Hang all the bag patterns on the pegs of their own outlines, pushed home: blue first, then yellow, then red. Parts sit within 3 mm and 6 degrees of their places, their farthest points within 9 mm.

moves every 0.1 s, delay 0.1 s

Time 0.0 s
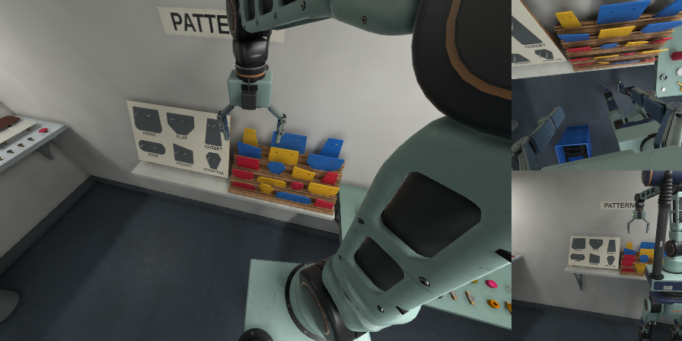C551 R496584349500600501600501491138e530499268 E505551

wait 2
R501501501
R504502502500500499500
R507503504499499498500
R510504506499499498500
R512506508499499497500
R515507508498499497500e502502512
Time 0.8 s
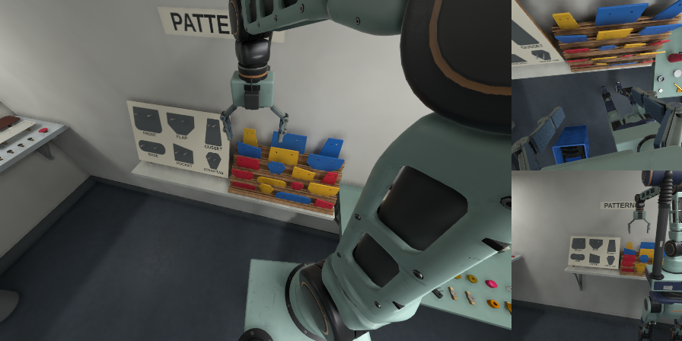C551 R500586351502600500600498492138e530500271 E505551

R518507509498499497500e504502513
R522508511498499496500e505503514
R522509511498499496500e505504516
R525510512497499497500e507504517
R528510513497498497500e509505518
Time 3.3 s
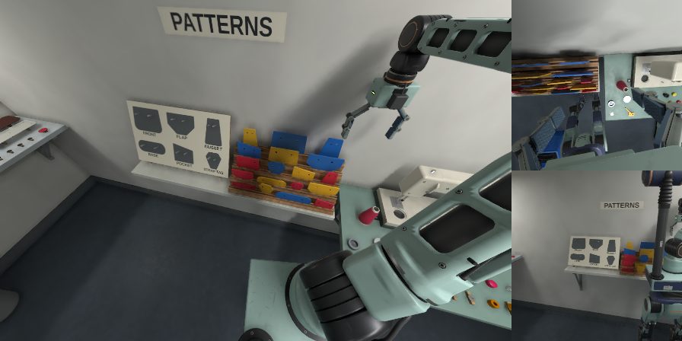C551 R598595364501600497600499496138e590520277 E505551

R526493491503503500500e513506484
R522494491503502500500e510505486
R518495493502501500500e508504488
R514496494502501500500e506503492
R509498497e503502494
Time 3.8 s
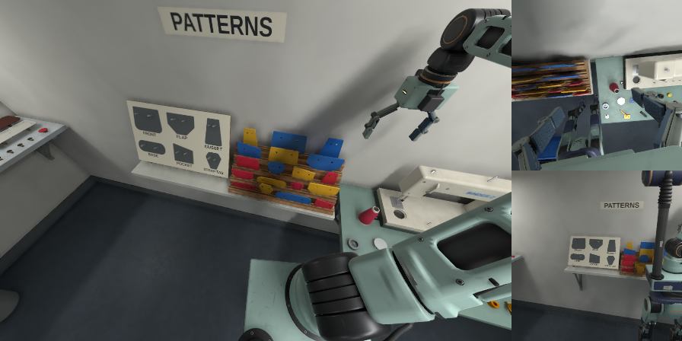C551 R611591359500600503600500492138e596523270 E505551

R504499498e501501498
Re500500499
R500500500
hold
hold
hold
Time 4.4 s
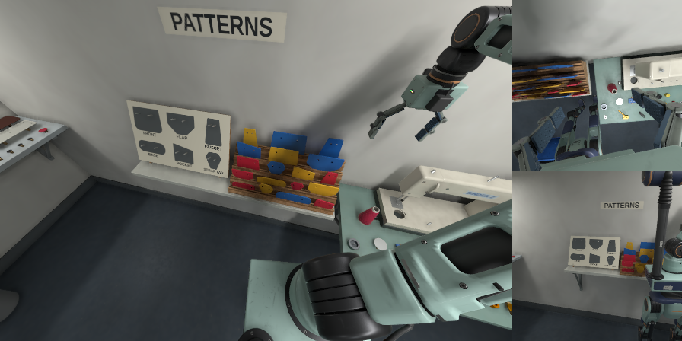C551 R613591358500600503600500492138e596523269 E505551

B500503499
B501506499
B502509498
B503512498
B503515497
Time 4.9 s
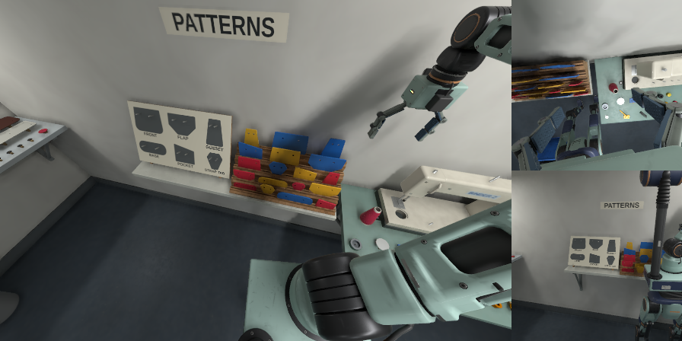C551 R613591358500600503600500492138e596523270 E505551

B503518496
B504521496
B505524496
B505526495
B505528494
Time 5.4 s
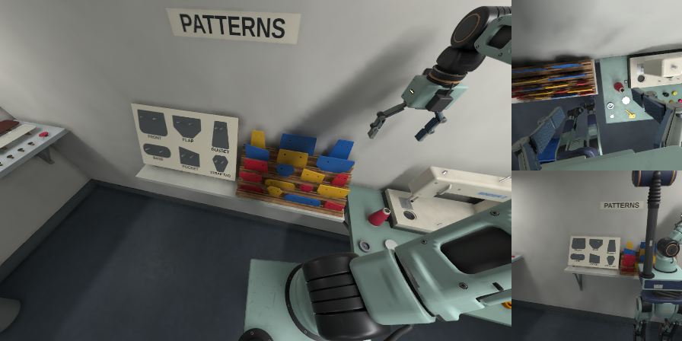C551 R613591358500600503600500492138e596523269 E505551

B506530494
B506532493
B506534493
B507535493
B507537493
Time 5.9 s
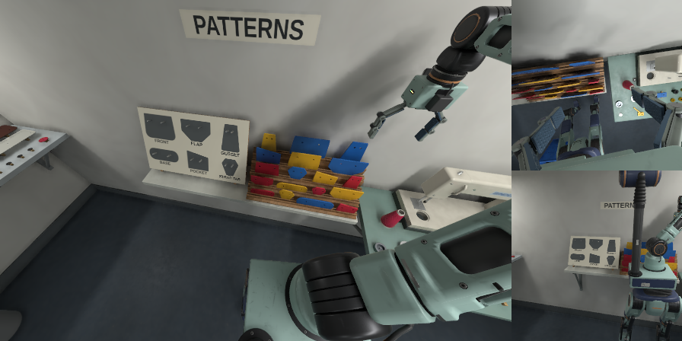C551 R613591358500600503600500492138e596523270 E505551

B507538492
B508538492
B508538492
B508539492
B507539492
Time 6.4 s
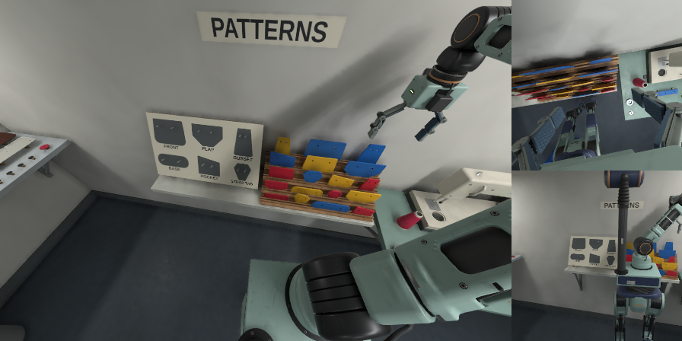C551 R613591358500600503600500492138e596523269 E505551

B507539492
B507538492
B508537493
B507536493
B507535493
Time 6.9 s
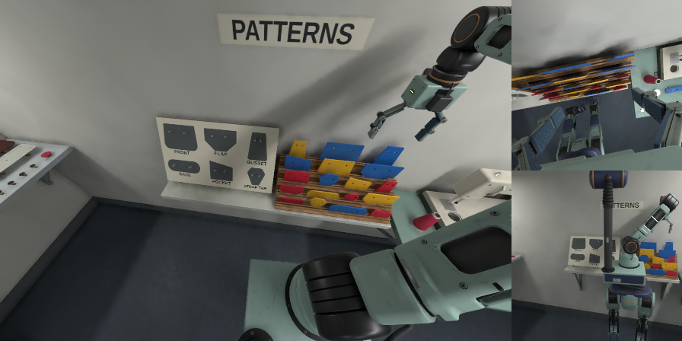C551 R613591358500600503600500492138e596523269 E505551

B506534493
B506532493
B506530494
B506527495
B505525495
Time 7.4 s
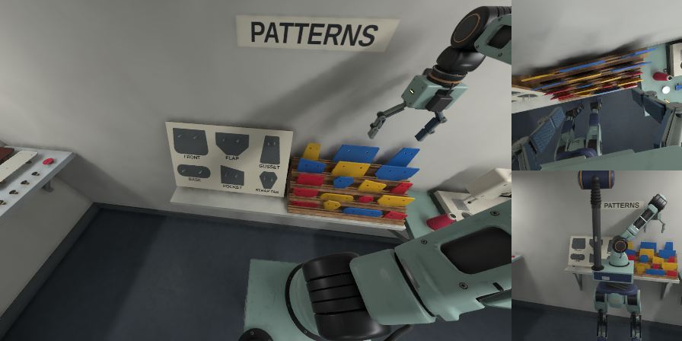C551 R613591358500600503600500492138e596523270 E505551

B504523495
B503521496
B503518496
B503514497
B503511498
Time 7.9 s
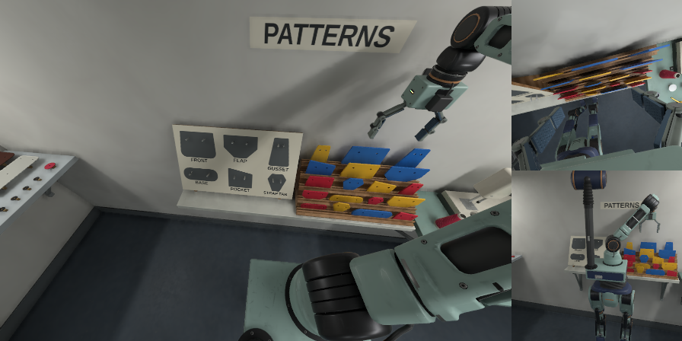C551 R613591358500600503600500492138e596523270 E505551

B502508499
B501505499
hold
hold
hold
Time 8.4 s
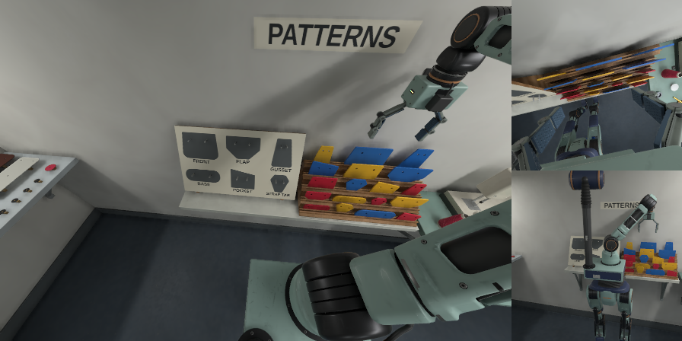C551 R613591358500600503600500492138e596523270 E505551

hold
hold
E492498
E471494
E449490
E439489
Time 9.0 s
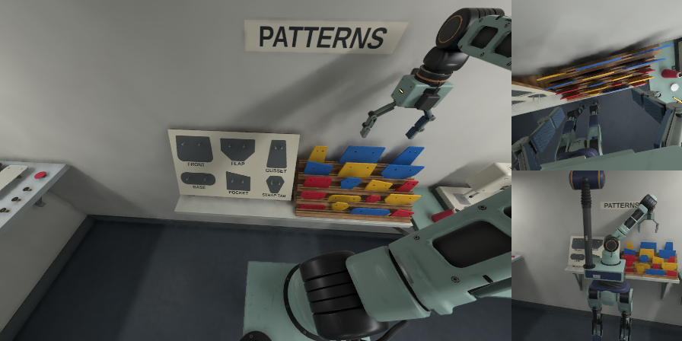C550 R600591368500600503600500501138e592523278 E500550

E452491
hold
hold
hold
hold
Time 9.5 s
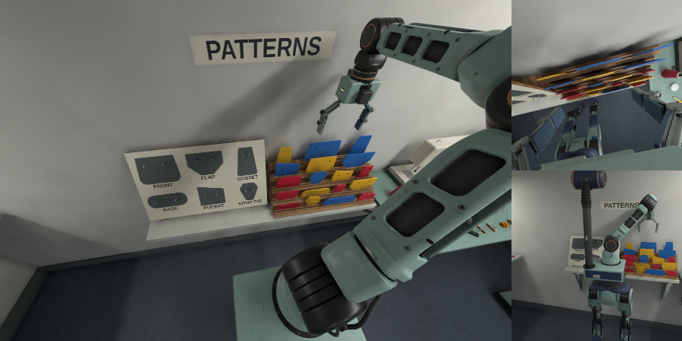C548 R575592383499600503598500518138e582524293 E490548

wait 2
R506502501
R513505502
R523508504501500500500
R532509504503500501500
R541510503506500501500e518511488
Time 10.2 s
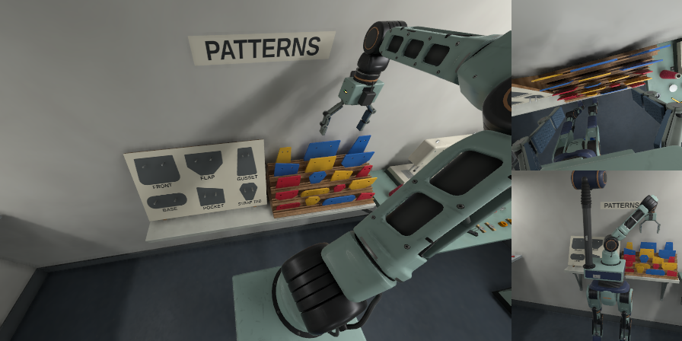C548 R583594384499600504598500518138e586527292 E490548

R547509502510500502460e522512479
R550506499514500502460e522510469
R550502495516501502460e521510462
R547498492517501503460e521512457
R541496491517500503461e519513457
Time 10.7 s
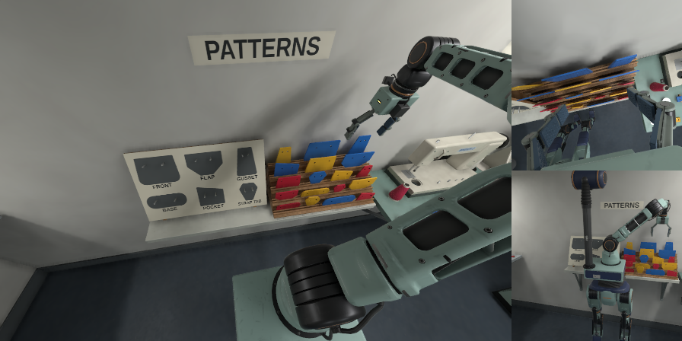C548 R609597383495596526599500517112e598533276 E490548

R534497493518500503500
R528498495518500503500
R522501499517501503500
R517505504516501503500
R510509509514500503500
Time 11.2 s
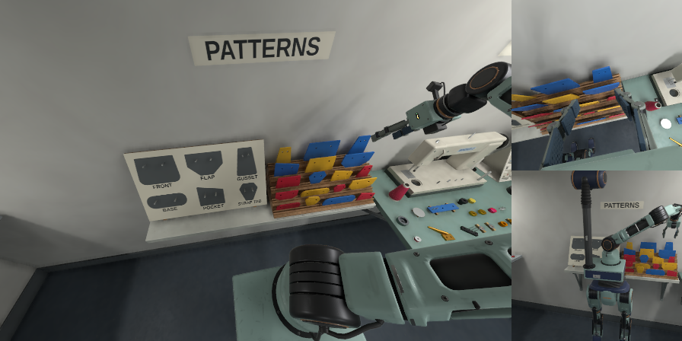C548 R625597381490582556599500517080e606544256 E490548

R505512511511500502500
R502515515508500501500
R500518518506500501500
R499519519504500501500
R498519518e506513512
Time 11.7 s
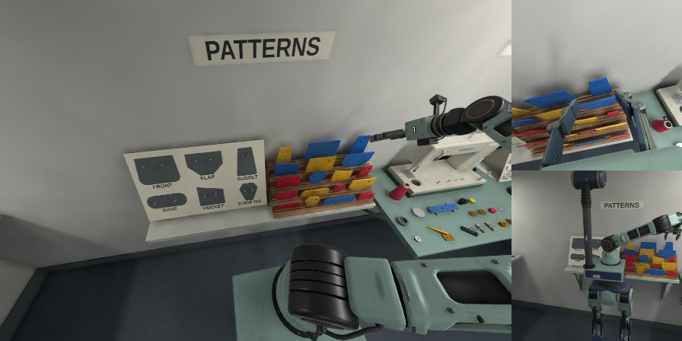C548 R627605388488571569599501517080e611554256 E490548

R498515514e504509511
R499509509e502504508
R499504505
R500503503
hold
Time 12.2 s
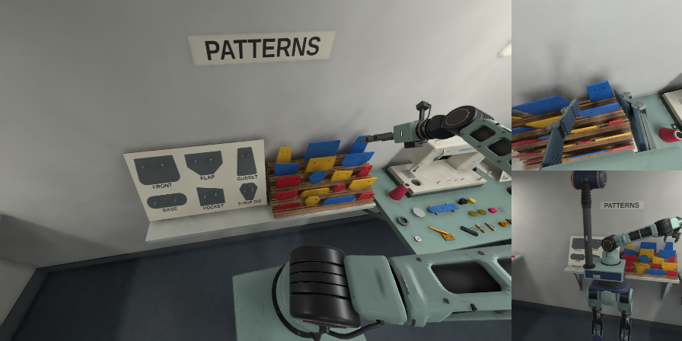C548 R626610394488571570599501517080e612556260 E490548

hold
hold
R501506506501501500500
R502514513
R501520520501501499500
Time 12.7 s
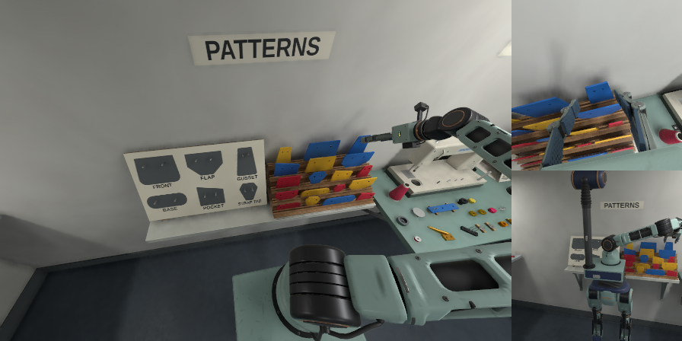C548 R627613397488570570599501516080e613558263 E490548

R499521521
R497518518500500500500
R498515515
R499509509
R499504504
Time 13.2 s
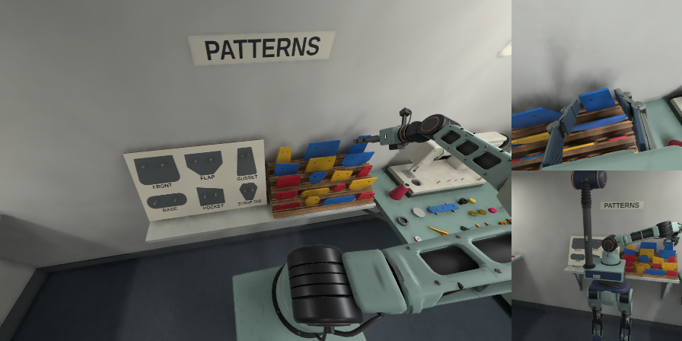C548 R626622406489570570599500516080e614562271 E490548

R499501501
hold
hold
R500499500500500500475
hold
R500500500
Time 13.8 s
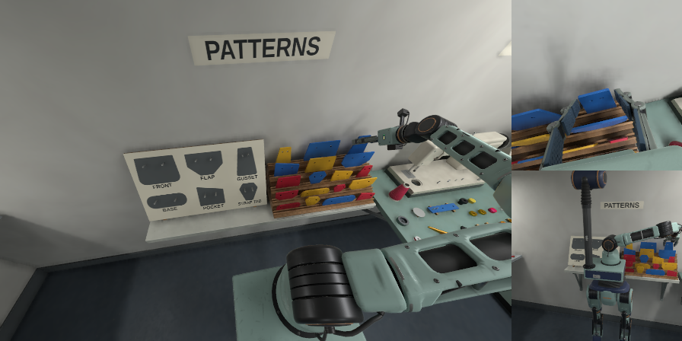C548 R626622406489570571599500516080e614562272 E490548

hold
hold
hold
hold
hold
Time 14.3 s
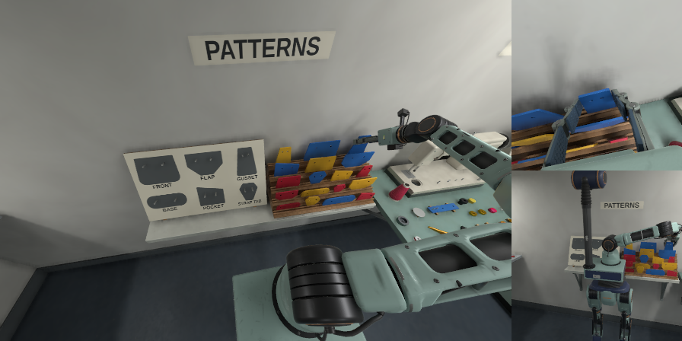C548 R626622406489570571599500516067e614562272 E490548

hold
hold
hold
hold
Re503509498
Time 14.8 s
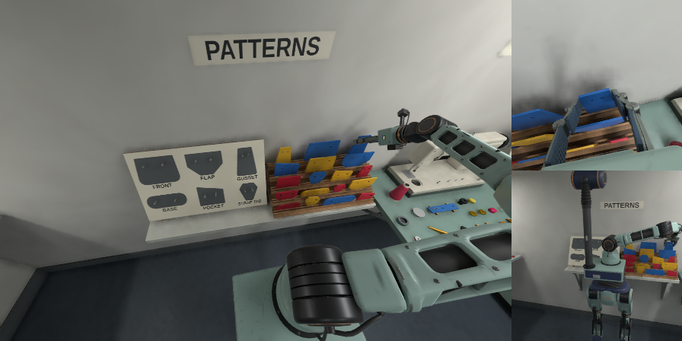C548 R626622406489570571599500516067e614562272 E490548

Re506520497
Re508529497
Re508534497
Re506532497
R500499500e505535501
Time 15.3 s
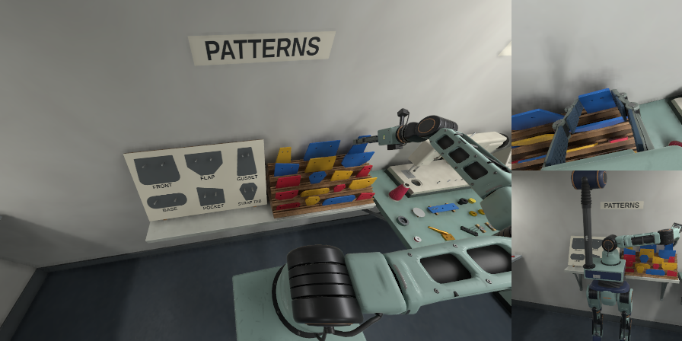C548 R626623406489570570599500516067e617577270 E490548

Re503536502
R501500501e502537504
Re500529504
Re500514502
hold
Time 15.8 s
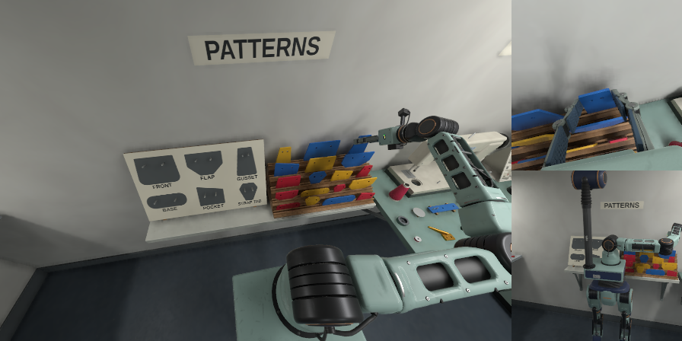C548 R626622406489570570599500516067e618590272 E490548

Re500510501
R500500500
hold
R500495500
R500488500e500503502
R498477499e500499503
R496469498e499486501
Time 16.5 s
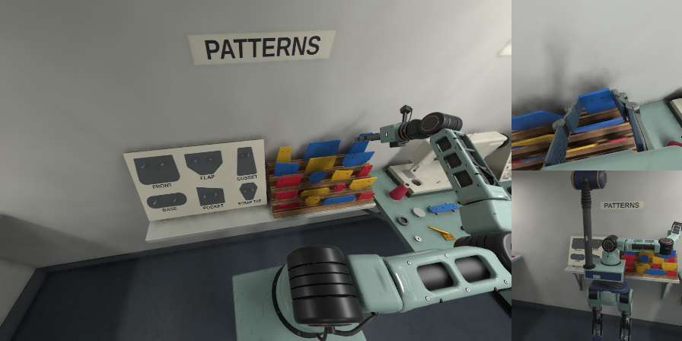C548 R626617406488570570599501516067e618590273 E490548

R489462493498500499500e499475498
R480459488497500499500e498470495
R470462484494500499500e497466494
R462472480492500499500e496468495
R457479478491500499500e495470494
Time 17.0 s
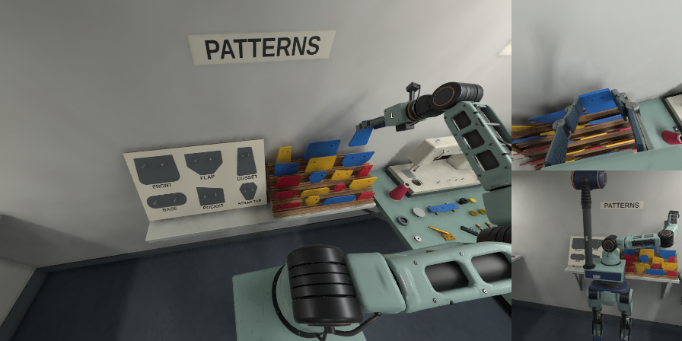C548 R613598399490576565599500515067e617573270 E490548

R455485476492500499500e495475493
R454490475493499499500e495478493
R452493475493499499500e494478494
R452496476493500500500e494480496
R452498477494500500500e494482497
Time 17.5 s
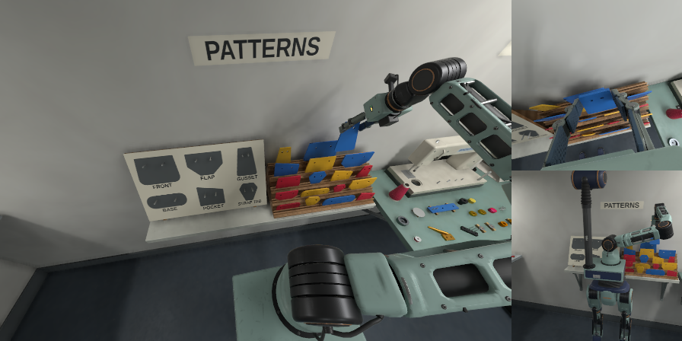C548 R587592386493584554599499515067e614560267 E490548

R452499477495499500500e493482498
R451501477495499500500e492481500
R450502478495499500500e492482504
R451503479495499500500e492483507
R451504480496500500500e491483509
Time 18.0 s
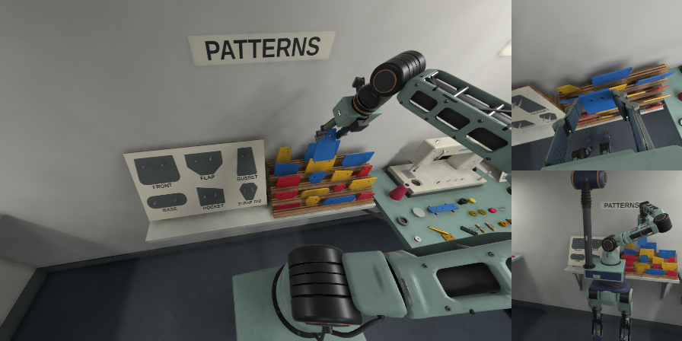C548 R561593373493588546599499516067e609550267 E490548

R450505480496500500500
R451506481496499500500
R450507482496499500500
R450509483497500500500e484481520
R450510484497500500500
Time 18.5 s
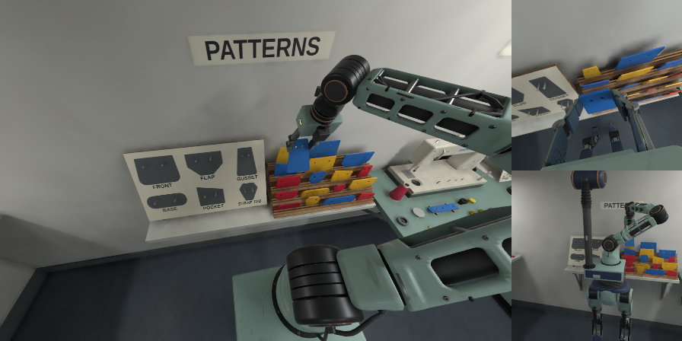C548 R533596363495591541599499515067e601538275 E490548

R450511487497499500500
R449512490497499500500
R450514494e470479531
R450517499498500501500
R454520509
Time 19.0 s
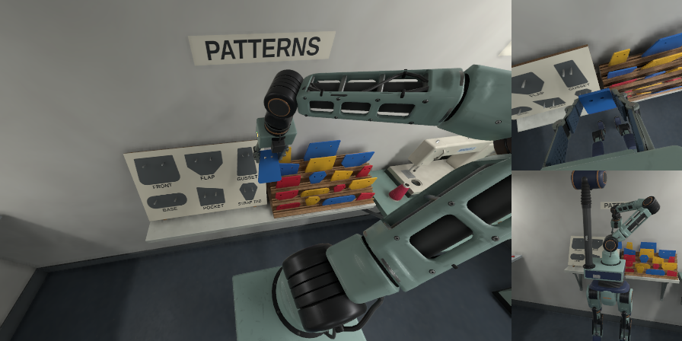C548 R505604358496593536599499516067e584525291 E490548

R458522519499499501500
R470520525e470498534
R482516526e481504528
R491511523e489506520
R496507516e494505512
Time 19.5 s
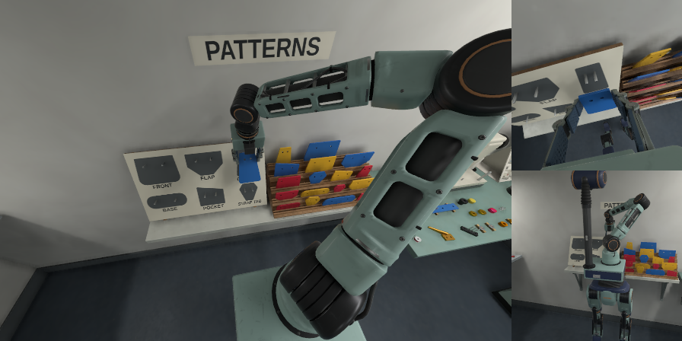C548 R491614370495594535599499516067e569523307 E490548

R499504509e497504507
R500502505
R500501503
hold
hold
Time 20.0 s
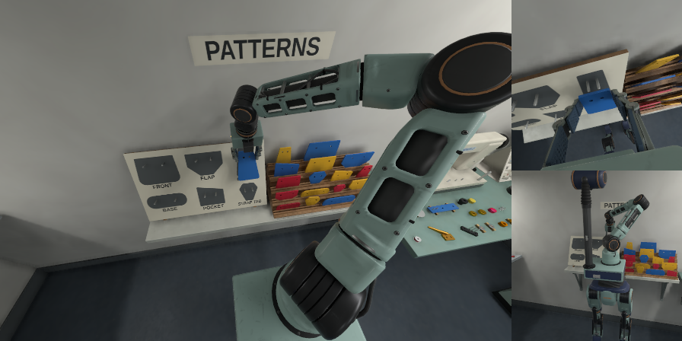C548 R490615373494593535599500517067e569524309 E490548

R499502505499501500500
R498505509499501501500
R497506510
R498504507
R499503507
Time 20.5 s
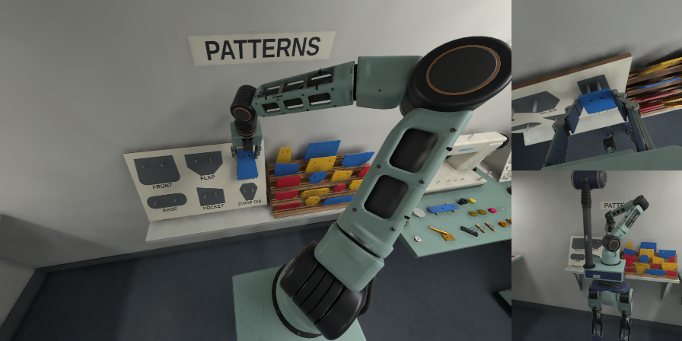C548 R489617376494594534599501516067e568526312 E490548

R499504508
R499503508
R499502507
hold
hold
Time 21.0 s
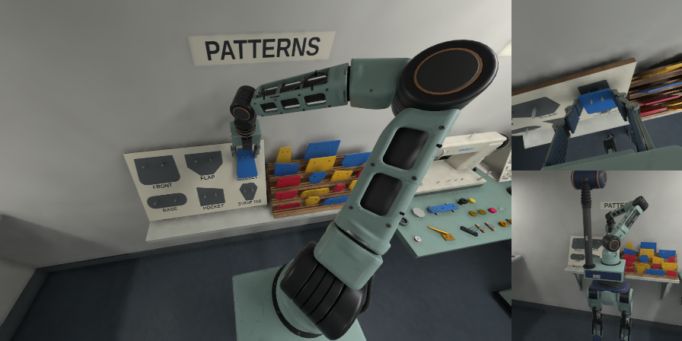C548 R489619379494594534599501516067e566527315 E490548

hold
R500500502500500500510
R500500502500500500509
hold
hold
R501498495
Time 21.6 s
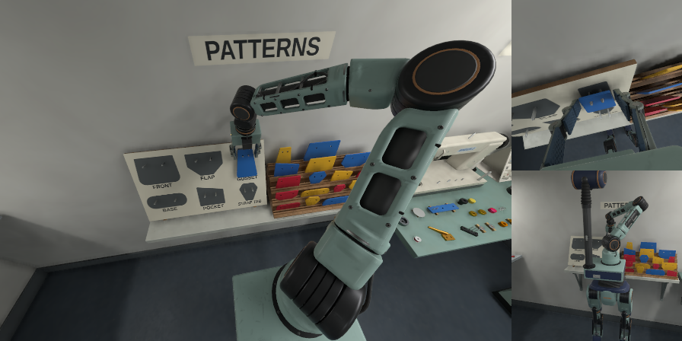C548 R489619380494594534599501516076e566527315 E490548

R503495487e505496491
R503494485e505495490
R502496490e503497494
R500499496
hold
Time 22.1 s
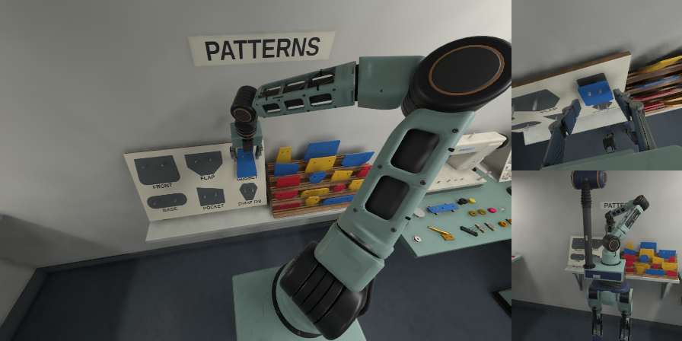C548 R490617374494594534599501516076e568525311 E490548

hold
R500500500500500500471
hold
hold
hold
hold
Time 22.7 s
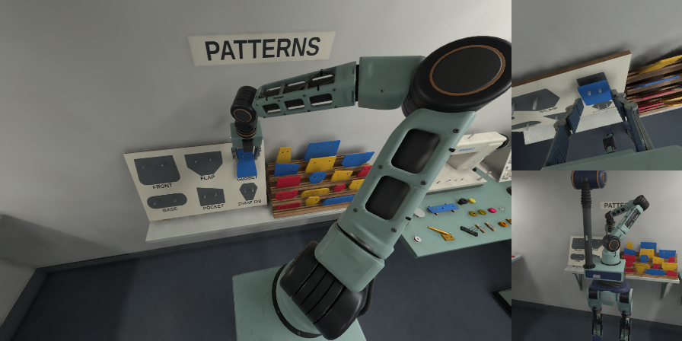C548 R490617374494594534599501516051e568525311 E490548

hold
R500501501
R499503507
R497506513
R497507516
